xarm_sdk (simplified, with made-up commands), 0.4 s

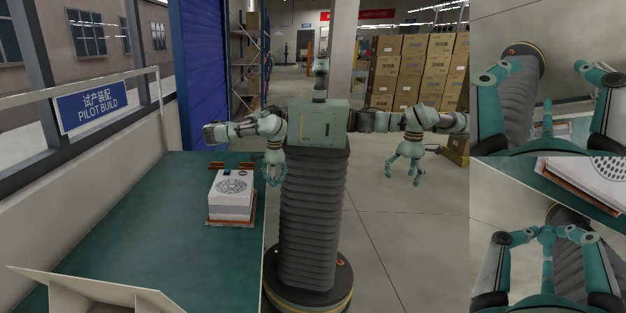R 393 -146 1001, 0 -1 -100, -100 -8 0, 29, tips 0 -23 146, 19 11 146, -19 11 146. L 325 351 1043, 0 -1 -100, 89 46 0, 93, tips 0 55 146, 47 -27 146, -47 -27 146. Base. Camera 1482 35 1545, -89 -28 -36, -29 96 -3
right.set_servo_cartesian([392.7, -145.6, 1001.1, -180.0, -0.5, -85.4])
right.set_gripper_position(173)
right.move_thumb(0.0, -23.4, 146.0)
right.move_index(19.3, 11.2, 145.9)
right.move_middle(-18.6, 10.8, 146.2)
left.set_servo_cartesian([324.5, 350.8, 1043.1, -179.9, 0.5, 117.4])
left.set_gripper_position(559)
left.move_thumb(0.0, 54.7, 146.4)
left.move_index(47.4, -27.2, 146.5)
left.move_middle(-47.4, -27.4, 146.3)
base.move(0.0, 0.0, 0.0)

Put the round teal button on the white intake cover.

right.set_servo_cartesian([394.1, -151.2, 999.5, -180.1, -0.3, -85.4])
right.set_gripper_position(85)
right.move_thumb(0.0, -10.5, 140.7)
right.move_index(3.2, 1.7, 137.6)
right.move_middle(-2.7, 1.4, 137.9)
left.set_servo_cartesian([326.2, 345.1, 1044.6, -179.9, 0.3, 117.4])
left.set_gripper_position(560)
left.move_thumb(0.0, 54.2, 147.2)
left.move_index(47.1, -27.1, 146.5)
left.move_middle(-47.5, -27.5, 146.3)
base.move(0.2, 9.8, -3.0)
